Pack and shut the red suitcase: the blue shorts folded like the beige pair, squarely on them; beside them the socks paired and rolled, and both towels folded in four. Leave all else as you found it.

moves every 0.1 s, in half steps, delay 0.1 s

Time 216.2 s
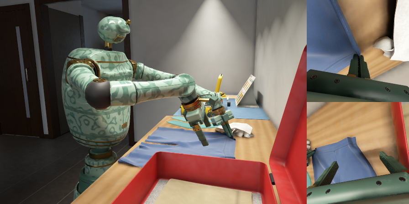C510 R549572465544588517469533411110e457525430 L601604554538590481590468529003e538535620

hold
hold
R468512511497498509492
R435526522495498517484
R421530525493496519500
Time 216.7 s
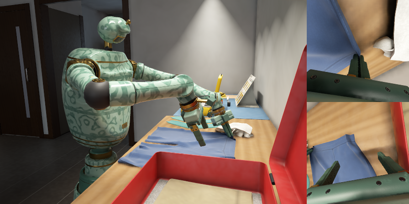C510 R544574467540590516469530410094e456525430 L601605554538591481590468529003e538535620

R421530525493496519491
R421530525495496520500
R423530523493496521492
R421530525493496521500
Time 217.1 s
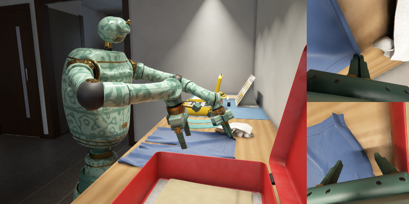C510 R528581472527595513467522408077e451525427 L601605554538591481590468529003e538535620

R421530525493498521492
R421530525493498521500e493496496
R423528523495496520492
R423528523495496520500
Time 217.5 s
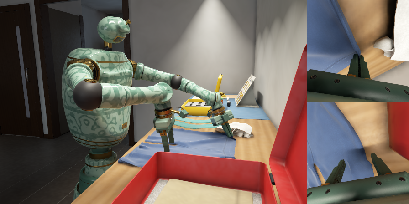C510 R512587477513599508467512406061e449525427 L601604554538591481590468529003e538535620

R424532522495496520500
R444542518496498513500
R465554511
R475562509
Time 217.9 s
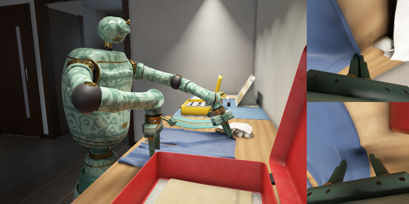C510 R498596481502600505468505406061e448527427 L601604554538590481590468529003e538535620

R478558506
R487540505
R496520502
R499510501
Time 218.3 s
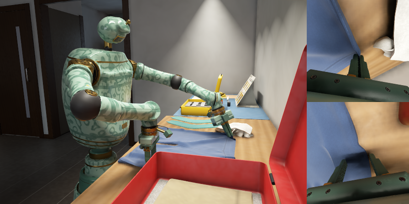C510 R495606481502600505467505406061e446533427 L601604554538590481590468529003e538535620

R499510501
R499510501
R500508500
hold
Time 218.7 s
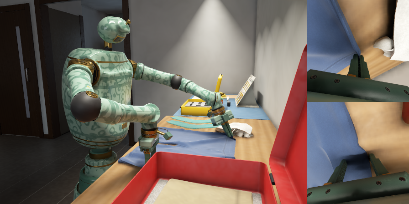C510 R495608482502600505467505406061e446534428 L601604554538590481590468529003e538535620

hold
R500504500
hold
R500504500503500500494
hold
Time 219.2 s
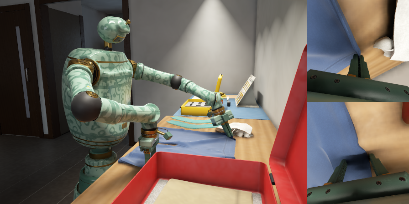C510 R495608482501600504467504406061e447534428 L601604554538590481590468529003e538535620

R502504504503500500490
hold
R500504506501498499494
R502504507501498499500
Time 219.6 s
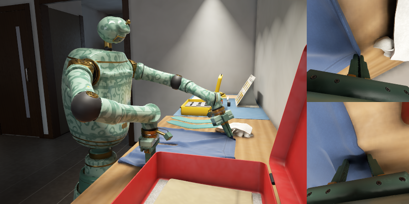C510 R495609481501600504467504406043e447534428 L601604554538590481590468529003e538535620

R502504507503500500493
R500504508503500500500
R500504506503500500493
hold
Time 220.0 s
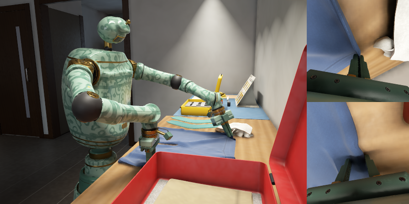C510 R495609482501600504467505406030e447535428 L601604554538590481590468529003e538535620

R500504506500498500494
hold
R499504504500500500494
R500504503
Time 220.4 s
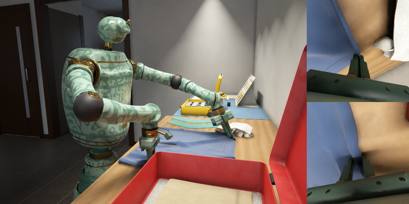C510 R495609483501600504468505405019e448535429 L601604554538590481590468529003e538535620

R500504503501500501494
hold
R500504503500500500494
R499504504
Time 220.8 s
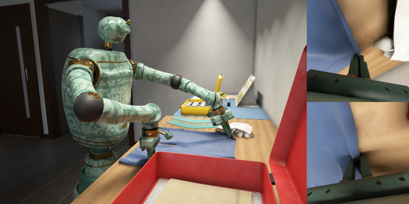C510 R496608484501600505468505405011e448535429 L601604554538590481590468529003e538535620

R499504501500500500495
R500504503
hold
R499504501
hold
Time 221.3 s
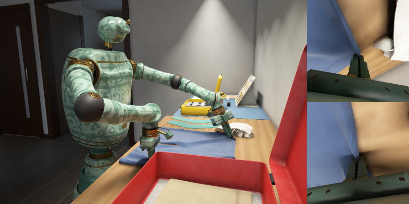C510 R496608484502600505468505405004e448535429 L601604554538590481590468529003e538535620

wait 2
R497496500
R499486499
R498478496
R498476496
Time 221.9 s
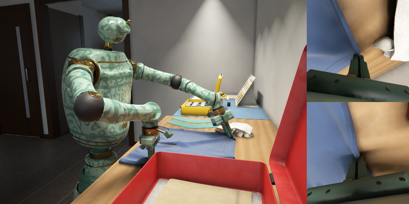C510 R496607484501600505468505405004e448535429 L601605554538591481590468529003e538535620

R497476497
R497476497
R498476496
R498476496
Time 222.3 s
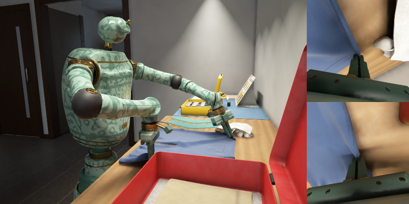C510 R495602483502600505468506405004e447532427 L601604554538590481590468529003e538535620

R498478496
R497480494
R496492493503500500500
R494506489507500498500
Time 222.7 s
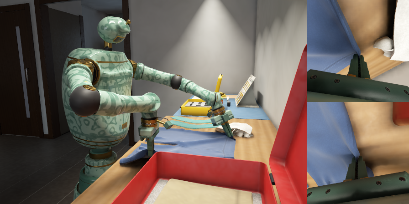C510 R495597482502600506468506405004e446529427 L601604554538590481590468529003e538535620

R494512486510500498500
R494512486510502495500
R494512489510502495500
R494512489510500495500
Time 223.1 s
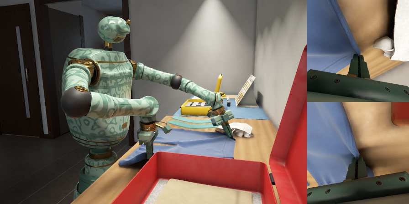C510 R494600479504599512468513406004e440530425 L601604554538591481590468529003e538535620

R494514486510500498500
R494514486510500498500
R494512486511500497500
R494510489510500495500
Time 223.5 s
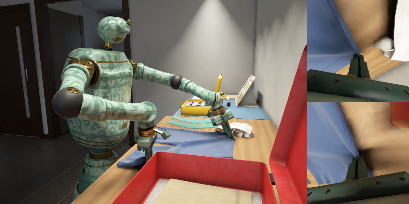C510 R493603477505598520468520407004e435530424 L601604554538591481590468529003e538535620

R494508492
hold
hold
hold
R497500497499500501514
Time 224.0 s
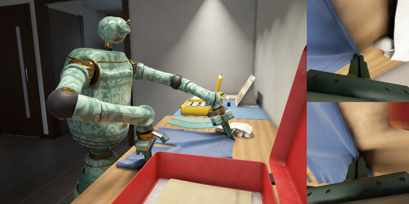C510 R493604475507597523469524408004e431530423 L601604554538591481590468529003e538535620

R496502496494500503510
R496504496492500503500
R497504497493500502507
R494504497493500502500
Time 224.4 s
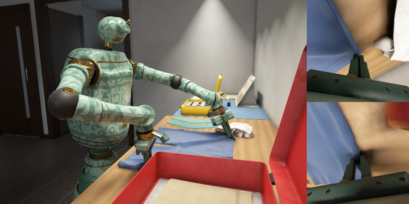C510 R492605474506598520468521407014e432530424 L601604554538590481590468529003e538535620

R496504496493500502506
R497504497493500502500
R496504496493500502500
R493502487492500503500
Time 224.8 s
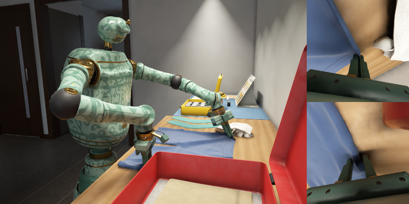C510 R491606473504599515468516407028e433531424 L601604554538590481590468529003e538535620

R488500478492500503500
R488500472492500503500
R488500472492500503500e496484496
R488500472492500503500e494488497
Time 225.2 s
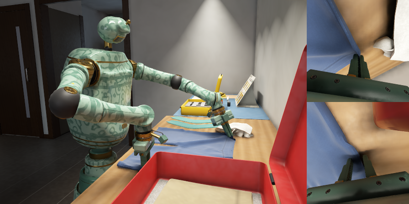C510 R490606469503600509468509406028e432530423 L601604554538590481590468529003e538535620

R488500472490500502500e491492497
R487500473490500502500
R489496476492500503500
R494478489494500503500
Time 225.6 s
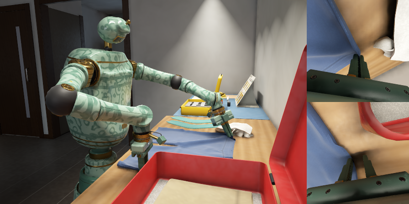C510 R487607463501600502467503405028e431528423 L601605554538591481590468529003e538535620

R500458500
R502446507
R502446507
R502448507
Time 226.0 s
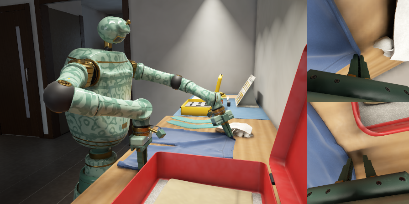C510 R487599462500600500467500405028e430525422 L601604554538590481590468529003e538535620

R506448508500500500512
R524446512
R547444517500500500519
R560444518
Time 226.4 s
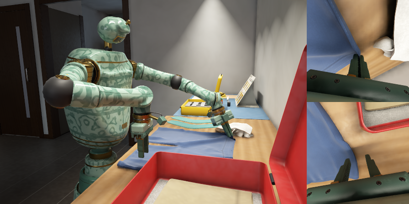C510 R489587464500600500467500405040e431521422 L601604554538590481590468529003e538535620

R560446518499500501512
R557444518
R558444517500500500512
R560444518
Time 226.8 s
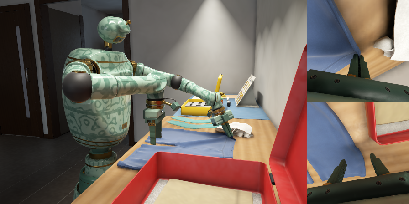C510 R502575468500600500467500406063e445518424 L601604554538591481590468529003e538535620

R559446520500500500511
R559444520
R558444517499500499512
R558444517
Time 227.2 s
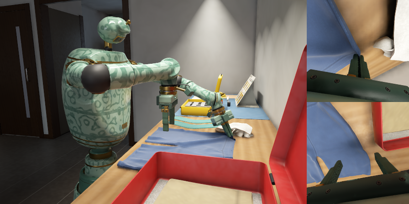C510 R514563473499600500467500405086e457512429 L601604554538590481590468529003e538535620

R560442518499500499512
R559444520
R554448518
R533466509
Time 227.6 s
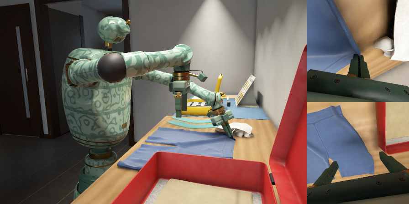C510 R527551477500600500467500405110e468505436 L601604554538590481590468529003e538535620

R510488504
R500498500
hold
hold
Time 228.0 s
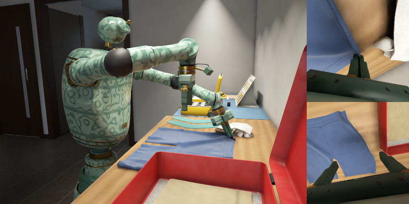C510 R531547478500600500467500405110e472502439 L601604554538591481590468529003e538535620

hold
B500501499
B500502499
R499500501 L500498500499498499500 B499502498
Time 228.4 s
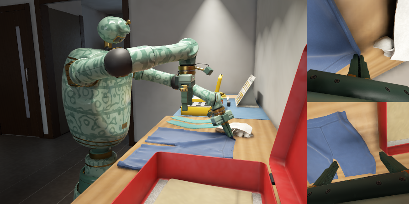C510 R531547478500600500467500406110e471502439 L601604554538591481590468529003e538535620

B499503498
B499504497
L499500499500498500500 B499504497
B498505496
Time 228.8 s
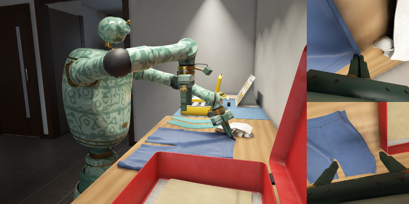C510 R531547479500600500467500406110e471502440 L602604554538590480590468529003e538535620

B498506496
L497498500500498500500e501492496 B498506495
L500498500 B498507495
L500498497500498500500 B498508494
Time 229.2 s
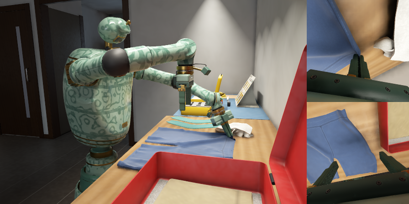C510 R530547480500600500465500406110e469502442 L601604554538590481590468529003e539535621

L499500499500496500500 B498508494
B497509494
L499498499500498500500 B497509493
L499498499500496500500 B497510492
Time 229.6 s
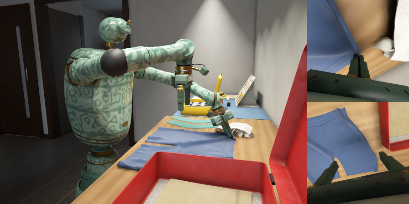C510 R529547482500600500464500407110e467502445 L601605554538590481590468529003e541534622

B497511492
L500500500500496500500 B497511492
L500498500500496500500 B497511491
L499498499500496500500 B497512491
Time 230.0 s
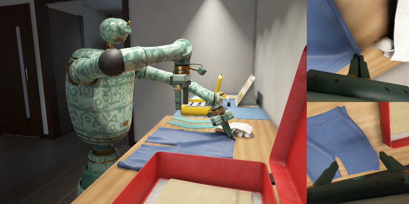C510 R527547485500600500461500408110e465502449 L601605554538590481590468530003e542534623

L497498497500496500500 B496512491
L499500499500496500500 B496513490
L499498499501496499500 B496514490
L500500497500496500500 B496514489
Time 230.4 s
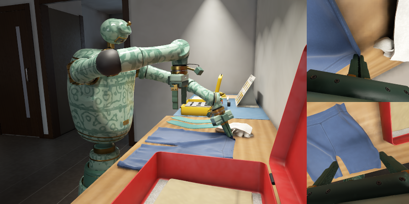C510 R525547487500600500459500409110e462502453 L601604554539590481590468530003e544534624

L498500496500496500500 B496514489
L497498497500494500500 B496514489
L499498499 B496515489
L500500497500496500500 B496516489
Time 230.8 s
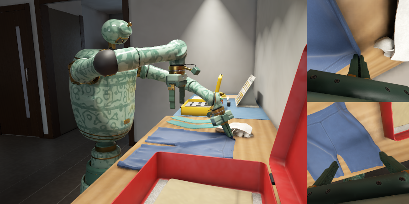C510 R523547490500600500456500410110e459502458 L601604554539590481590468530003e547534625

L500500497500494500500 B495516488
L497498497500494500500 B495516488
L497498497500496500500 B496516488
L500498497500496500500 B496516488
